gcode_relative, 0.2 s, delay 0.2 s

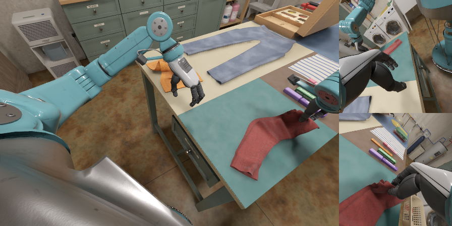R 642 -168 889, 4 -1 -100, 83 -56 4, 2, tips 15 32 125, 21 49 125, 5 50 125. L 464 198 912, 0 0 -100, 0 100 0, 54, tips 15 -12 124, 21 -81 125, 4 -81 125. Base. Camera 156 43 1285, 49 34 -80, 58 -82 0

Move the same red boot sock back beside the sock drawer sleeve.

T1 G91 G1 X-33.0 Y21.2 Z7.7 A-0.8 B-0.7 C3.9 S0.0
T2 G91 G1 X0.0 Y0.0 Z0.0 A0.0 B0.0 C0.0 S54.3
